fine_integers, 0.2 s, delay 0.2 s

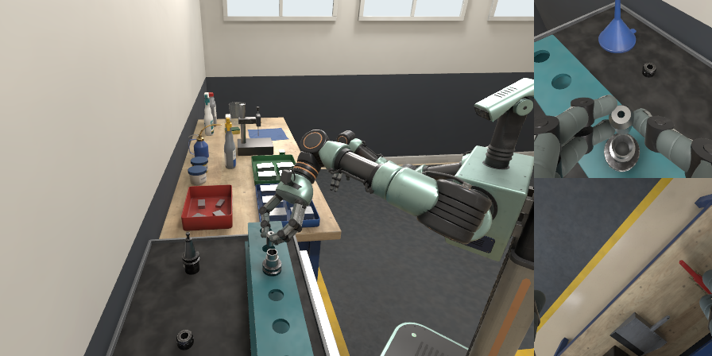R 656 -237 842, 0 0 -100, 0 100 0, 126, tips 0 -75 146, 12 74 147, -12 74 147. L 386 663 1158, -1 77 -64, 100 1 0, 11, tips 0 15 145, 12 -13 147, -12 -14 147. Camera 14 1132 1594, 57 -69 -44, -77 -64 0
65646,-23736,84214,-6,-31393,26,12610,0,-7487,14559,1152,7362,14675,-1151,7362,14675,38618,66334,115842,-16849,-17116,-7912,1149,0,1521,14495,1151,-1290,14673,-1152,-1386,14657

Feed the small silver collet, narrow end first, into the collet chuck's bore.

65632,-23698,84236,-4,-31405,15,12610,0,-7487,14560,1151,7360,14675,-1152,7360,14675,38772,65486,114757,-16978,-17029,-7453,0,0,551,14117,1151,-490,14373,-1151,-487,14291
